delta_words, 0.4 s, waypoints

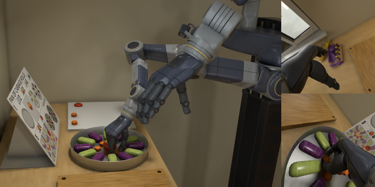R -57 654 1204, 0 100 0, -76 0 -65, 10, tips 15 29 124, 15 64 125, 6 45 63, -10 43 56, -22 41 51. L 70 289 724, 0 100 0, 91 0 42, 96, tips 15 12 123, 21 -106 124, 4 -106 125, -13 -107 122, -28 -104 102. Base. Camera 675, 2 32 95, 100 -5 0

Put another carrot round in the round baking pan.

R up 2 open 3t500497500i500502500m500500500r500499500l501499500 L right 0 B500500500
